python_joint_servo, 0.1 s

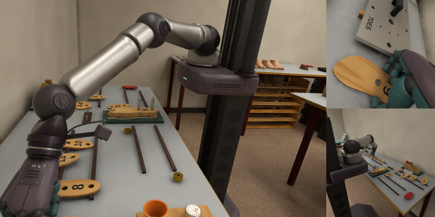R joints -40 86 13 28 13 38 -48, 565 560 1, 0 -4 -100, 24 97 -4, 35, tips 15 12 111, 15 80 110, 6 44 75, -10 40 66, -21 39 60. Torso joints 696. Base. Camera 458 899 378, -25 -90 -35, -97 23 10
arm.servo_j([-0.690, 1.504, 0.220, 0.497, 0.234, 0.665, -0.830])
arm.gripper.move(0.035)
arm.move_thumb(0.015, 0.012, 0.111)
arm.move_index(0.015, 0.080, 0.110)
arm.move_middle(0.006, 0.044, 0.075)
arm.move_ring(-0.010, 0.040, 0.066)
arm.move_little(-0.021, 0.039, 0.060)
torso.move(0.696)
base.move(0.000, 0.000, 0.000)

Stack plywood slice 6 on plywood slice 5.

arm.servo_j([-0.693, 1.509, 0.214, 0.492, 0.230, 0.669, -0.824])
arm.gripper.move(0.029)
arm.move_thumb(0.016, 0.017, 0.106)
arm.move_index(0.016, 0.075, 0.107)
